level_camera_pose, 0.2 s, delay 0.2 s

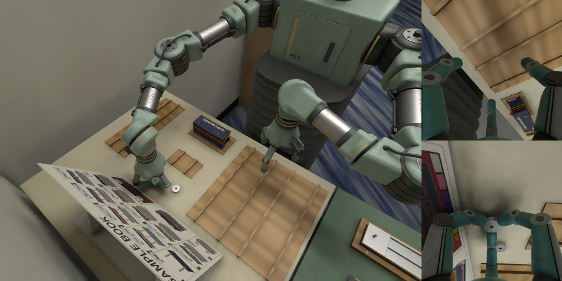R -178 704 398, 0 100 0, 90 0 43, 22, tips 0 -18 132, 16 9 131, -17 10 131. L 206 606 441, 0 100 0, -62 0 -79, 110, tips 0 63 147, 55 -31 147, -55 -32 147. Base. Camera 708, 1 77 64, 100 -1 0
R456676350500600500590500543022t500500500i500500500m500500500 L551652360500600500438500421110t500500500i500500500m500500500 B500500500

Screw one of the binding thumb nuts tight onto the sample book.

R461657360500600500582501557007t500502499i497499499m503499499 L551652360500600500438500421111
